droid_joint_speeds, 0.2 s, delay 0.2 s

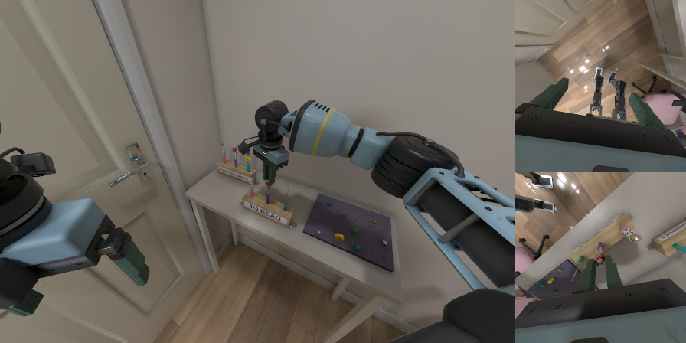R joints 116 25 -83 69 -92 96 113, 616 -174 978, 0 0 -100, 93 37 0, 18. L joints 154 44 -99 130 123 -87 83, 329 160 1097, 0 0 -100, 0 -100 0, 110. Torso joints 416. Base. Camera 193 -22 1338, 78 -20 -60, -25 -97 0

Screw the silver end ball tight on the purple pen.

[0.00, 0.00, 0.00, 0.00, 0.00, 0.00, -2.05, 0.83, 0.00, 0.00, 0.00, 0.00, 0.00, 0.00, 0.00, 0.00, 0.000, 0.000, 0.000, 0.00]
